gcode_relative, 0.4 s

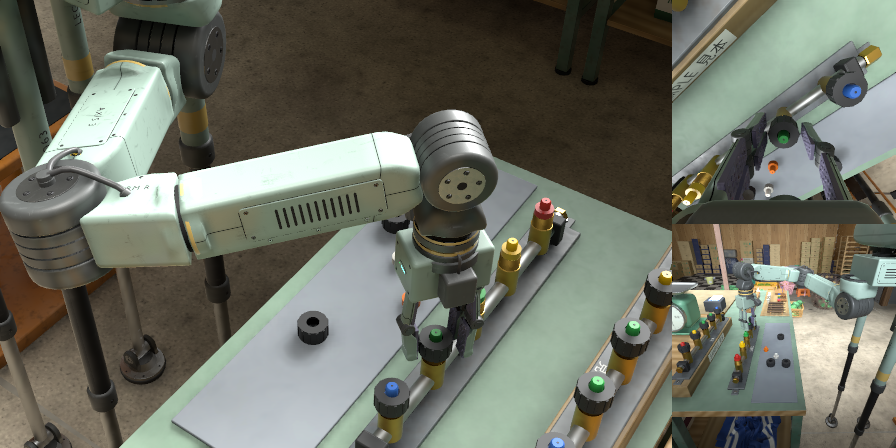R 671 -99 93, 0 0 -100, -61 -80 0, 44. Camera 985 -719 916, -42 59 -69, 82 58 0

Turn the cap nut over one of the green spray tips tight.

G91 G1 X0.0 Y0.0 Z0.0 A0.0 B0.1 C42.5 S44.3
